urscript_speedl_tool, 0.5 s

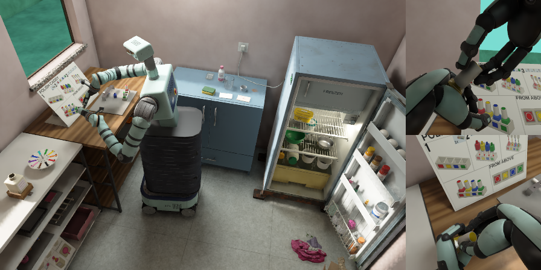R -711 1141 1528, -35 70 -62, -40 49 77, 15, tips 13 26 105, 20 53 105, 5 53 106. L -744 1196 1548, -34 45 83, 86 50 8, 0, tips 13 -14 104, 15 -22 79, 4 -29 58. Base. Camera 2125, 2 67 74, 100 -3 0

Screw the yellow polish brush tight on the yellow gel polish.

speedl(in_tool([0.000, 0.000, 0.001, 0.02, 0.00, 0.13]), a=5) # right
rq_move(226) # right
set_thumb([0.001, 0.005, -0.002]) # right
set_index([-0.001, -0.009, -0.001]) # right
set_middle([0.000, -0.004, -0.001]) # right
speedl(in_tool([0.000, 0.000, 0.000, 0.00, 0.00, 0.00]), a=5) # left
rq_move(255) # left
set_thumb([0.000, 0.000, 0.000]) # left
set_index([0.000, 0.000, 0.000]) # left
set_middle([0.000, 0.000, 0.000]) # left
set_base([0.000, 0.000, 0.000])
